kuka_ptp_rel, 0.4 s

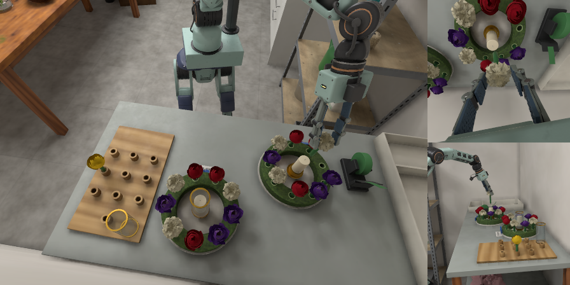R joints -4 37 33 69 -34 59 37, 675 233 247, 41 2 -91, -6 100 -1, 52. Torso joints 341. Base. Camera 930 -136 716, -52 12 -85, 16 99 4

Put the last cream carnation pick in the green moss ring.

PTP_REL {A1 -6.78, A2 4.69, A3 -0.65, A4 -4.30, A5 -3.52, A6 0.73, A7 4.84}
GRIP(50.5)
